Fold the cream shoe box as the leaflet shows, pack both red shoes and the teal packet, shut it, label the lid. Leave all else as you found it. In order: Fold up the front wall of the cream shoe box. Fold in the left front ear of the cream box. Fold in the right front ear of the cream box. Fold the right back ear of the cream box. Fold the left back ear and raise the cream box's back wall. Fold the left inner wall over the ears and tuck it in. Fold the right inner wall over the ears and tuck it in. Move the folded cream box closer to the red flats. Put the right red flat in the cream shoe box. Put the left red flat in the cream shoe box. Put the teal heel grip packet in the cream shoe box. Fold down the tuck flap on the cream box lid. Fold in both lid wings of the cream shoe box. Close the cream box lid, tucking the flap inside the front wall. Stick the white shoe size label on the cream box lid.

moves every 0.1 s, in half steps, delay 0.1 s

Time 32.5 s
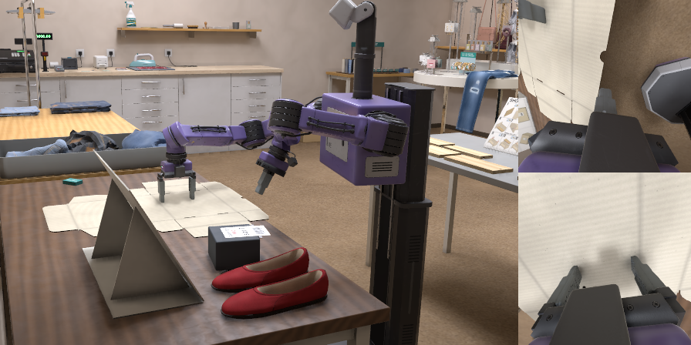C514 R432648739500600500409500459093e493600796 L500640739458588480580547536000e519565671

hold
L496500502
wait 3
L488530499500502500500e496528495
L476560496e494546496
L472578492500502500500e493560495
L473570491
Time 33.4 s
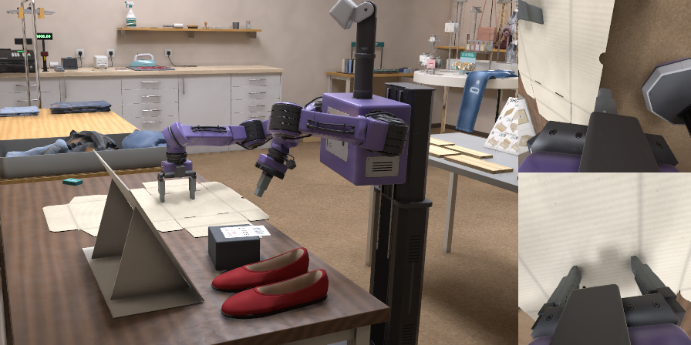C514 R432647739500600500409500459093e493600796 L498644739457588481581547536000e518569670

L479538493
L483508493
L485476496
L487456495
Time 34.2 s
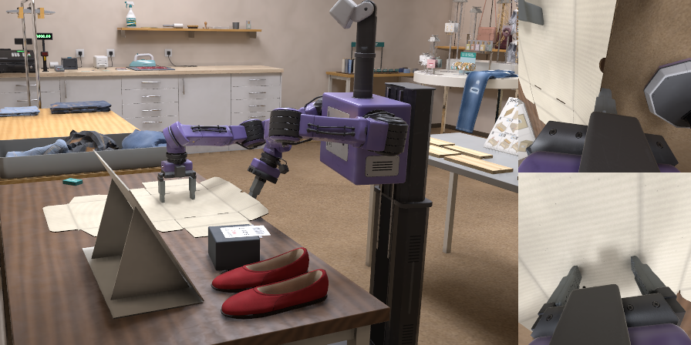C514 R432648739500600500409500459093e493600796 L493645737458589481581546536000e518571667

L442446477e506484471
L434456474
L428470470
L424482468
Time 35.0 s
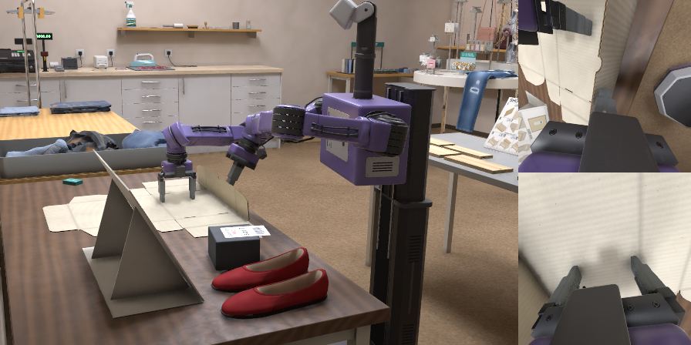C514 R432648739500600500409500459093e493600796 L474633729457588481581547536000e519569660

L439526474
L452526479
L472522487
L488512493
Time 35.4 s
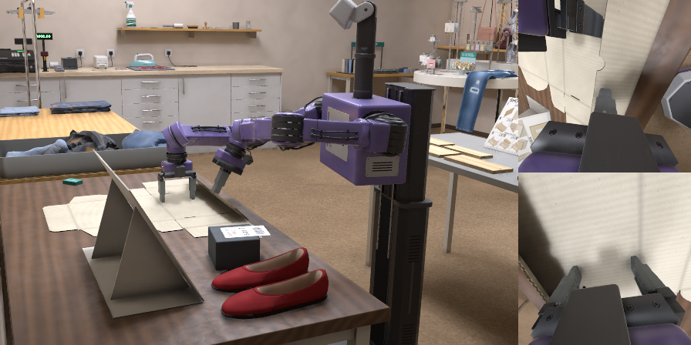C514 R432647739500600500409500459093e493600796 L464636725458589481581546536000e519573659

L519494498e503496488
L556478502500500500514e507478477
L607472502504500494500e511464468
L642478496507500483500e516460459
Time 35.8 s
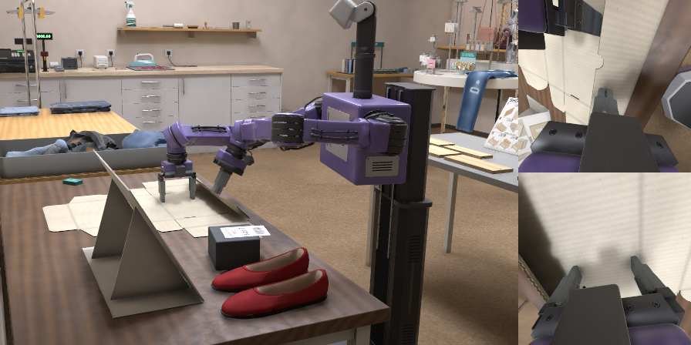C514 R432648739500600500409500459092e493600796 L465636725457588481581547535002e519572658

L650508475515500466500e523488429
L638536449520500450500e533518402
L614554423522500445500e545542385
L591558407519500451500e555550385
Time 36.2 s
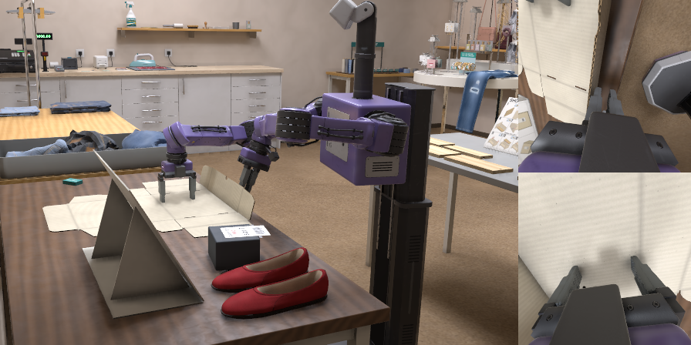C514 R432648739500600500409500459092e493600796 L491635721471595488587532538014e523569646

L551548402508500476500e559540396
L514534404496498502506e551524422
L476520414488498521500e544510439
L455510424486500527528
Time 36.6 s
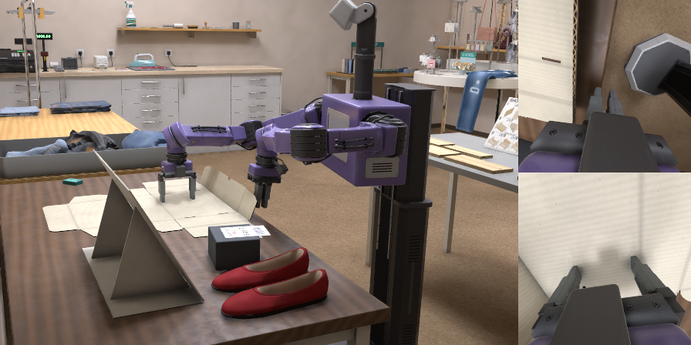C514 R432648739500600500409500459093e493600796 L502643707488599496591512540014e532576629

L447502441490500520500
L446492462495500509528
L448488489502500495500
L450486515507500483524
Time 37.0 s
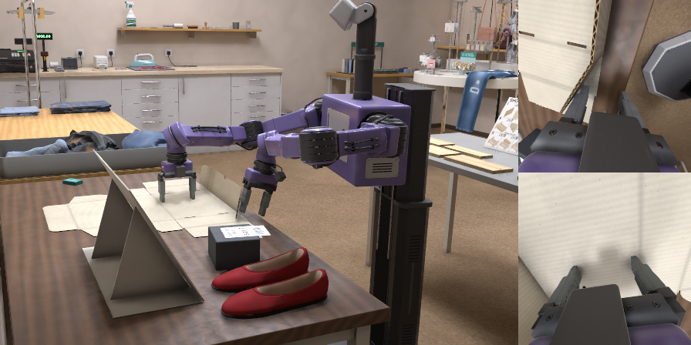C514 R432648739500600500409500459093e493601796 L494644694475596489588527538070e537576623

L453484540511500472500e464504542
L455482559514500469500e456504557
L456484570514500469500e453506565
L453488574512500474500e453502574
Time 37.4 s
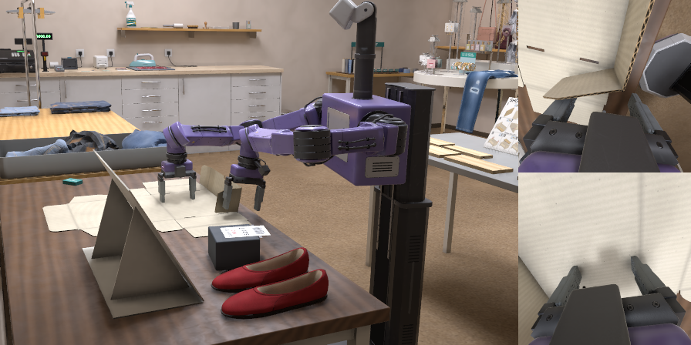C514 R432648739500600500409500459093e493600796 L486641699488599495591513540094e532576629

L460492579e458504574
L472498585e461506576
L496500588502500499500
L514502584502500499460
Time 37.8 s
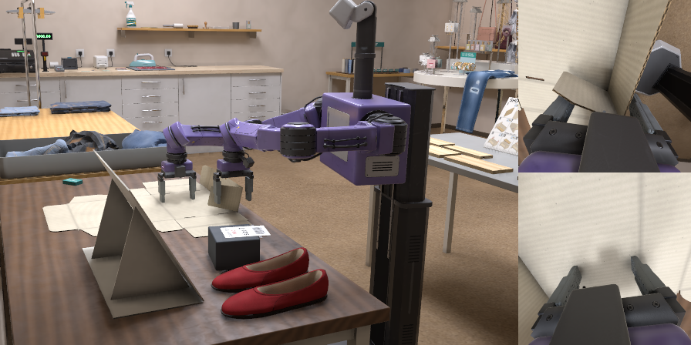C514 R432648739500600500409500459093e493600796 L480639710500600499592501540094e524577642

L508502554500500500460
L490502520500500500460
L479502499500500500460
L479502493502500499490
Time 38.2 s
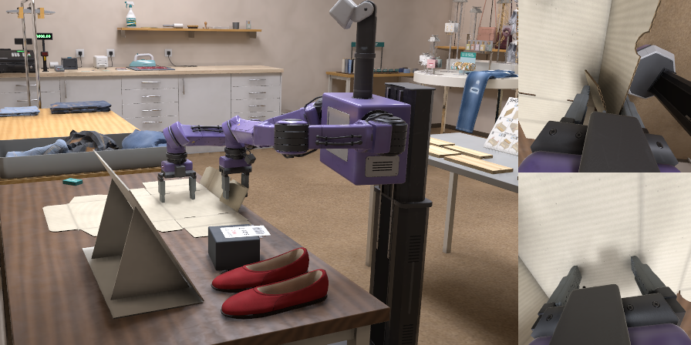C514 R432648739500600500409500459093e493600796 L481639723500600499592500540053e521576650

L488504494500500500490
L495498498
L497468499500500500509e501490497
L500432500
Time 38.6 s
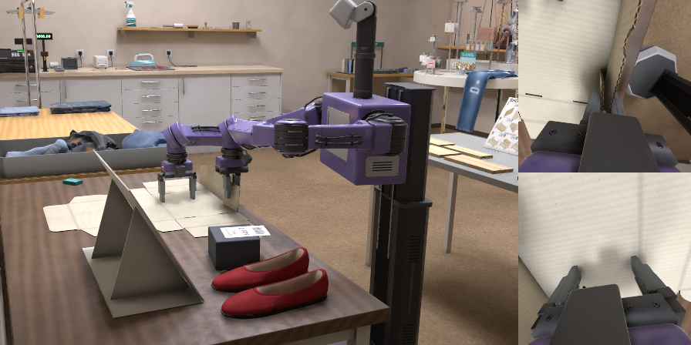C514 R432648739500600500409500459094e493600796 L478639721499600499591501541018e521576650

L499394489
L499388480e513436485
L498416483e513456485
Le506478495
